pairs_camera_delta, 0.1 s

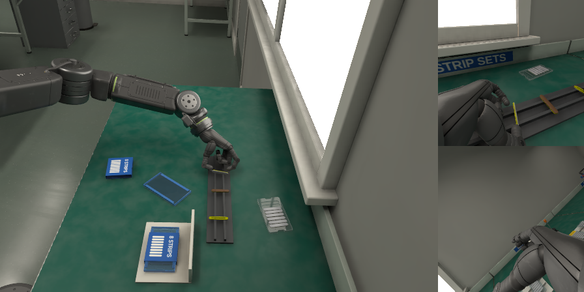R -435 220 183, 70 -32 64, 71 39 -58, 81, tips 13 -10 103, 18 89 104, 3 90 105, -11 90 102, -24 88 86. L 2 69 922, -4 100 1, -100 -4 -4, 23, tips 13 -14 90, 13 -63 92, 5 -36 58, -8 -34 51, -18 -34 46. Base. Camera 630, 5 -79 -61

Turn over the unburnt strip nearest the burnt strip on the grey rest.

R: position x=+0 y=+0 z=+0 rotation rx=+0.0 ry=+0.0 rz=-0.1 | L: position x=-1 y=+1 z=+1 grip=+2 thumb thumb_x=-1 thumb_y=+2 thumb_z=+0 index index_x=-1 index_y=-3 index_z=+0 middle middle_x=+0 middle_y=+0 middle_z=+2 ring ring_x=+0 ring_y=+0 ring_z=+1 little little_x=+0 little_y=+0 little_z=+1 | base forward=+0 left=+0 turn_left=+0.0
